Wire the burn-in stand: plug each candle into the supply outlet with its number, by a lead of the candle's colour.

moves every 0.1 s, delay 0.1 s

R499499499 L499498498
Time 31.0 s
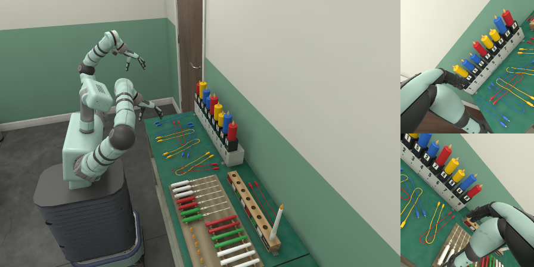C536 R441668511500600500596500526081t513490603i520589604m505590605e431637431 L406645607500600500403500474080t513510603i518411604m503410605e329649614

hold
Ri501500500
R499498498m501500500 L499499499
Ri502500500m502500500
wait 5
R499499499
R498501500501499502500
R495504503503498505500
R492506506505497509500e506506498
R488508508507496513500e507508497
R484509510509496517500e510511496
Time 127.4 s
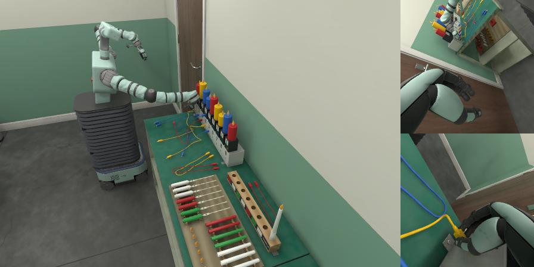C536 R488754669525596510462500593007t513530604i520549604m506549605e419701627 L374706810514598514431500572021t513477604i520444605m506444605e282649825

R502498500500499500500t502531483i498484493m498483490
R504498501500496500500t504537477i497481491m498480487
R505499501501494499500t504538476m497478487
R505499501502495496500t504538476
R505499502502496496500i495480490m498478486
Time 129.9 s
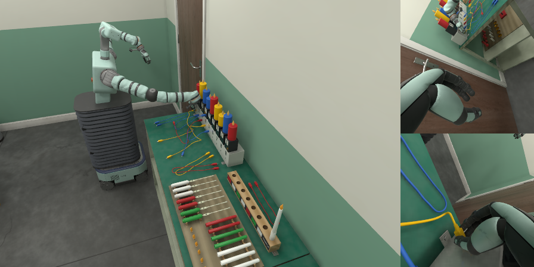C536 R489753669528595514454500589010t516530603i519554606m505551606e419701628 L386713796511598515421500561021t513477604i520444605m506444605e300664837

R480474493500502500500t499493501i500505500m500506499 L528513463499488497500e562549513
R470470491500505501500t498493501i501504500 L528513461500487498500
R462468490500508502500t498495501i501500500m501503500 L527513459500487498500
R458469490500510503500 L526514458500487498500
R457470491500512503500 L525515459500487498500
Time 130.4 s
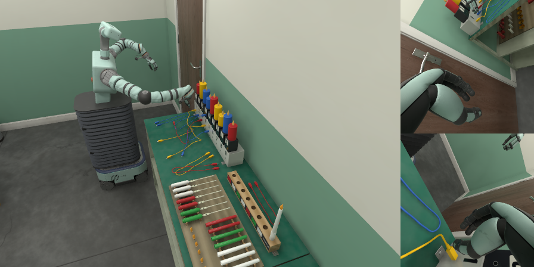C536 R475739665529595510463501593021t514523604i520557606m505557605e407692605 L401721776511598516408503540021t513477604i520444605m506444605e336686837

R456470491500512503500 L523516459500488498500
R456469491500512504500t499500500 L521516458500488498500
R456469491501512504500 L519515458501487498500
R456469492501512503500 L518515457501487498500
R456469492500512503500 L516516457500487499500
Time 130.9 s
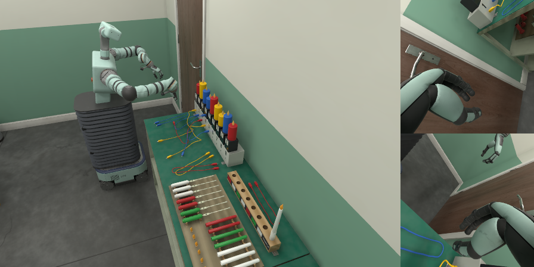C536 R454725660526596504483500599022t513522604i520556606m506557605e392675591 L413729755509598518402506519021t513477604i520444605m506444605e361693822

R456469492500512504500 L514516457500487499500
R457470492500511504500 L513515457501488498500
R460472492501511503500e455457506 L512515456501488498500
R469478494501508502500e465477503 L511516456500487498500
R480485496501505502500e478492500 L510516456500487499500
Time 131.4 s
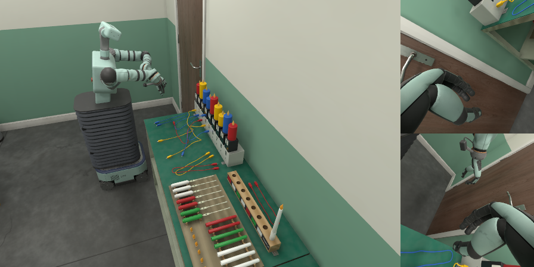C536 R431710655522598498506500600022t513522604i520556606m506557605e367646590 L421738731507598520400508494021t513477604i520444605m506444605e380696794

R490492498e491499499 L509515457500488499500
R496497500500501501500 L508514460501489498500
L505510470501492499500
L502505482500495499500
L500501492
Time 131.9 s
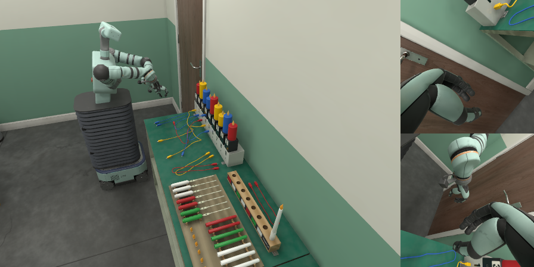C536 R426706654520598498511500599022t513522604i520556606m506557605e360644590 L426746709504597522404510473021t513477604i520444605m506444605e386699766

hold
R499498501
hold
L499499501
hold
hold
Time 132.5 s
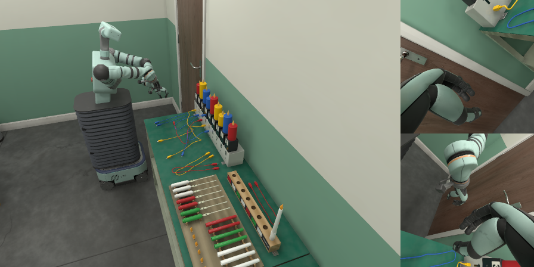C536 R426706654520598498511500599022t513522604i520556606m506557605e361644590 L427747707504597522405511471021t513477604i520444605m506444605e386699763

R498498501 L499499502
hold
hold
hold
B500497500
B500489500
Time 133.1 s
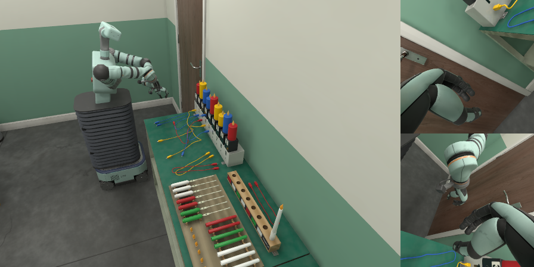C536 R426706654520598498511500599022t513522604i520556606m506557605e360644590 L427747707504597522405511471021t513477604i520444605m506444605e386700764

R499498499 B500478500
B501467500
L500499496 B501457500
B501448500
B501442500
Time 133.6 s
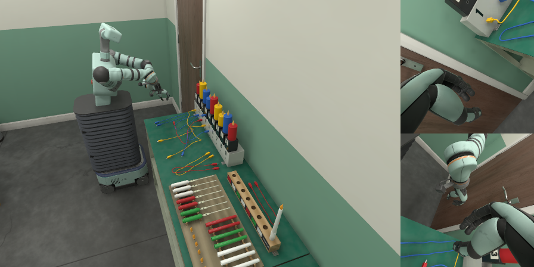C536 R431706642520598498511500599022t513522604i520556606m506557605e365644577 L431747694504598522405511471021t513477604i520444605m506444605e391700750

B501438500
B500436500
B500435500
B501438500
B501442500
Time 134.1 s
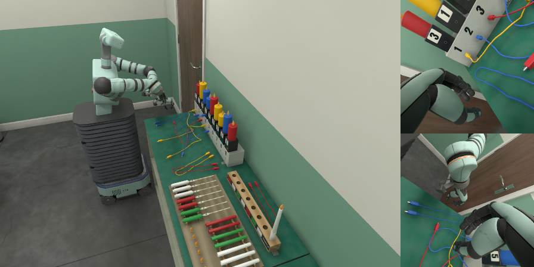C536 R442706609520598498511500599022t513522604i520556606m506557605e376644545 L443747661504597522405511471021t513477604i520444605m506444605e402699718

B501448500
B501456500
B501466500
B500477500
B500488500
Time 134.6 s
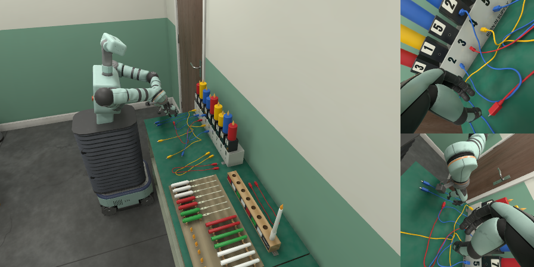C536 R452706583519598498511500599022t513522604i520556606m506557605e386644520 L452747636504597522405511471021t513477604i520444605m506444605e411699694

hold
hold
hold
hold
hold
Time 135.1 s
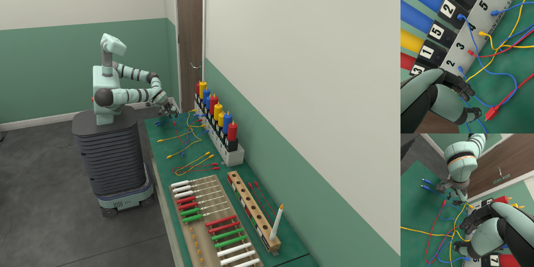C536 R452706582520598498511500599022t513522604i520556606m506557605e387644517 L453747635504598522405511471021t513477604i520444605m506444605e412700691

hold
hold
hold
L498505503
L498514505500501501500
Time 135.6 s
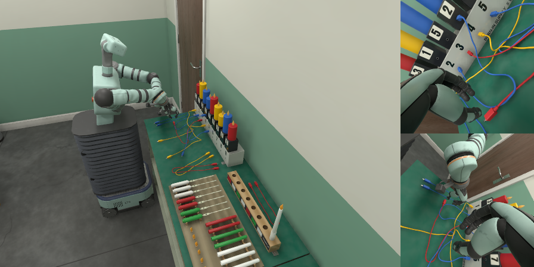C536 R452706581520598498511500599022t513522604i520556606m506557605e387644517 L453747634504597522405511471021t513477604i520444605m506444605e412699691

L498522507
L498527508500501501500
L499524507
L499518506500500500500
L498511504
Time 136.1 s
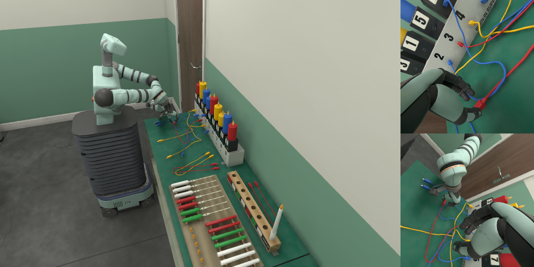C536 R452706581520598498511500599022t513522604i520556606m506557605e387644517 L453759637503597522404509472021t513477604i520444605m506444605e410706693

L499505502
L499502501
hold
Lt500498500i500503500m499502500
Lt501496500i500505500m499505500
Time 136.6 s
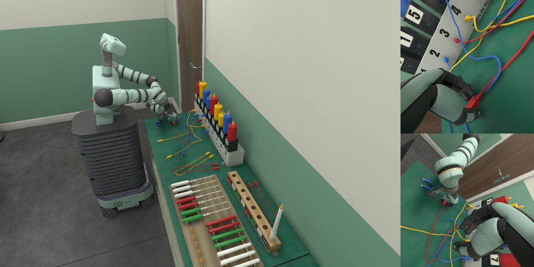C536 R452706581520598498511500599022t513522604i520556606m506557605e387644517 L453762638503598522404509472020t512477604i520444605m506444605e410708693

Li500505500
Lt501496500i500506500m500505500
Lt501495500m500504500
hold
Lt501494500
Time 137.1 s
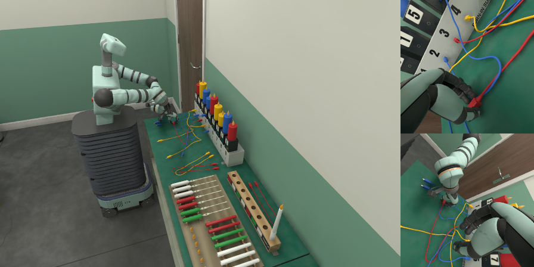C536 R452706581520598498511500599022t513522604i520556606m506557605e387644517 L453762638503598522404509472013t512476605i520450606m505450605e410708693

Lt501493498i499505498m500502499
Lt502485495i498510497m500507497
Lt503477491i498513495m500511495
L499500501
L499497501
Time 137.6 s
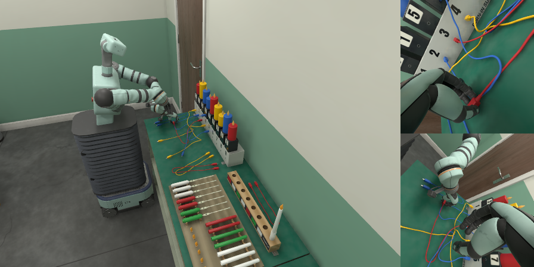C536 R452706581520598498511500599022t513522604i520556606m506557605e387644517 L453762638503598522404509472007t512472604i520452605m506452605e410708693

L498492501t503481493i497510496m498509496
L498481501500501500500t503485495i498508497m498508497
L499473501500503500500t502490497i498506498m499505498
L501473503500507501500t502492498i499505499
L501476505499511502500t501493498i499504499m500503499
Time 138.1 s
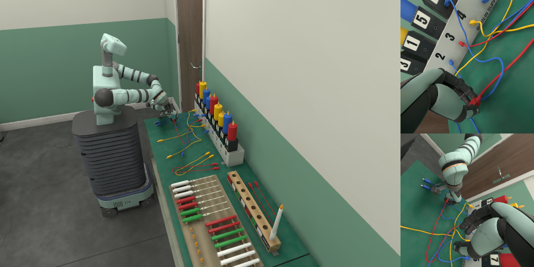C536 R452706581520598498511500599022t513522604i520556606m506557605e387644517 L453756638503597522404509474007t512472604i520453605m506452605e411705695

L502479506499514503500t501494499
L503483506499515504500t501495499i499503499m499502499
L504484507499516504500
L504485507500516503500t501495499
L504487508500517502500t501496499i500502499m500501500
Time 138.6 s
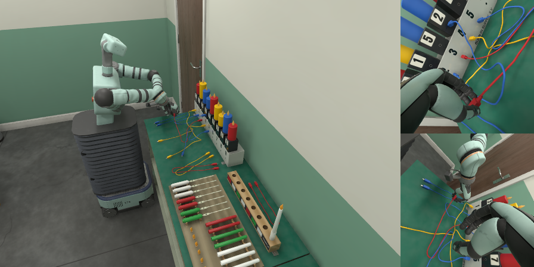C536 R452706581520598498511500599022t513522604i520556606m506557605e387644517 L455745641503598520400503500008t512474605i520453606m505452605e411700705

L506489510500517501500
L508491512500517501500
L509492513500518501500t500497499
L509493514500518500500
L509492514500517500500t500496499
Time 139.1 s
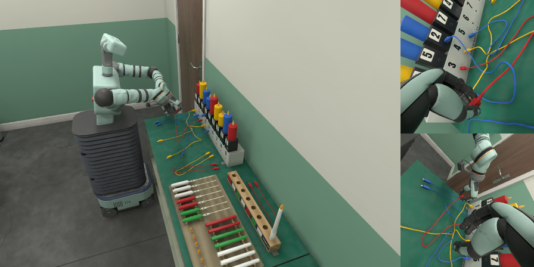C536 R452706581520598498511500599022t513522604i520556606m506557605e387644517 L460740646506598519405500532009t512474605i520452605m505452606e408698716

L509492513500517500500t500494498i499503499m500502499
L509493513500518500500t501493498
L510493514500518499500t501492498i499504499m500503499
L510492514500518499500t501490497i499506498m500504498
L509492514500518500500t501487496i499507497m499506497
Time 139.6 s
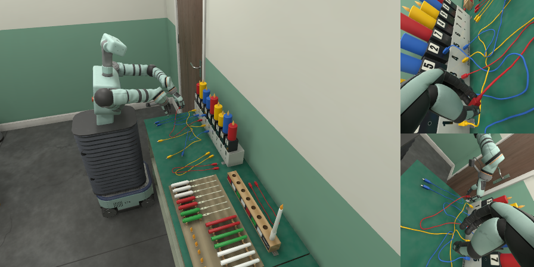C536 R452706581520598498511500599022t513522604i520556606m506557605e387644517 L466737654512598516421500562008t512473604i520452606m506452605e405698725

L509492514500518500500t501488497i499507498
L509492514500518500500i499506498m499505498
L510493514500517500500t502487496m500505498
L510492514500517500500t501489497m500504498
L510493513500517499500t501492498i499504499m500503499
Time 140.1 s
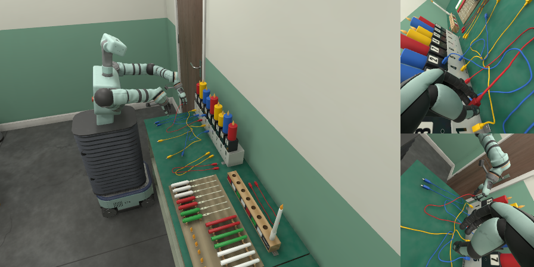C536 R452706581520598498511500599022t513522604i520556606m506557605e387644517 L472733661517598510449500586007t512473605i521453606m505452605e403697729

L511494512500515499500t501494498
L513497511500511499500t501495499i499503499m500502499
L511499508500506500500t501496499
L508499505i499502499
L504499503t501496499m500501500
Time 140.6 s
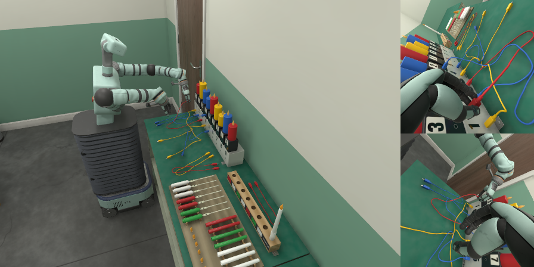C536 R452706581520598498511500599022t513522604i520556606m506557605e387644517 L479732666519598506468501595008t512474605i520453606m505452605e405697726

hold
L498499500500500499500
hold
hold
L504498502t500496499
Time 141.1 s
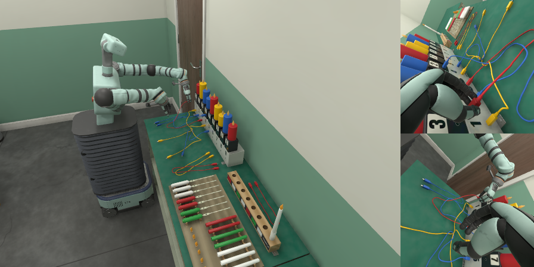C536 R452706581520598498511500599022t513522604i520556606m506557605e387644517 L480732667519598506468501595009t512474605i520452606m505452606e405697725

L509498503
L510498502
L509498502
L507497502
L504498502500500500500t501494499i499504499m500503499
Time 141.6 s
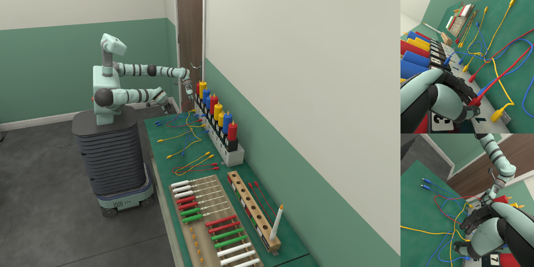C536 R452706581520598498511500599022t513522604i520556606m506557605e387644517 L485732668519598506468501595009t512474605i520452606m505452606e407696720

L503498502t501489497i499506498m500505498
L502498503t502483494i498509497m499508496
L502499503500502500500t502481493i498509496
L502499503500504500500i498510496m499509496
Lt502480492i498511495m500510495
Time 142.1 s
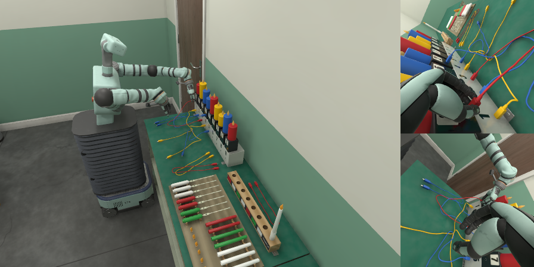C536 R452706581520598498511500599022t513522604i520556606m506557605e387644517 L487732669518598506469500595007t512472604i520453606m505452605e408696718

Lt501478491i498513495m500511495
Lt502476490i497514494m499512494
Lm498511494
hold
L501498502500502499500t504465481i495518491m497516490
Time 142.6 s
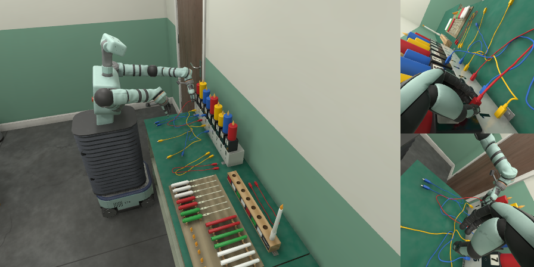C536 R452706581520598498511500599022t513522604i520556606m506557605e387644517 L488732669519598505471500596006t513472604i521453605m507453605e408696717

L502499503501505498500t505459474i494522488m497520488
L503499504501506497500t505458473i494523488m497520487
L504499504501505495500
L505499505501504494500i494524487m498521487
L506499505501502496500
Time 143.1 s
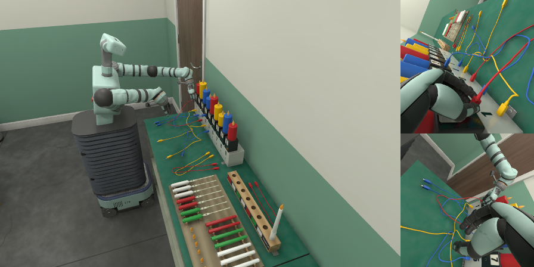C536 R452706581520598498511500599022t513522604i520556606m506557605e387644517 L488732669523597505479500598005t514470604i521452606m506453605e409696717

L506500505501501498500
Lt504460473
L503499504
hold
hold
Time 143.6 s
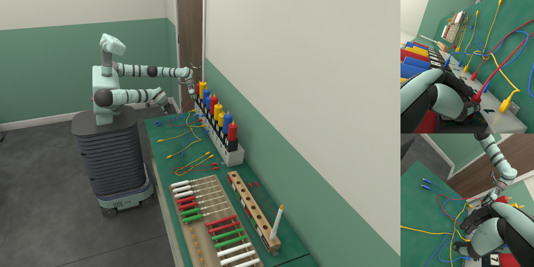C536 R452706581520598498511500599022t513522604i520556606m506557605e387644517 L490732670526596505482500598005t516470604i520452606m505453605e409696716

L499499502
L496498501
L496498501
L497498501
hold
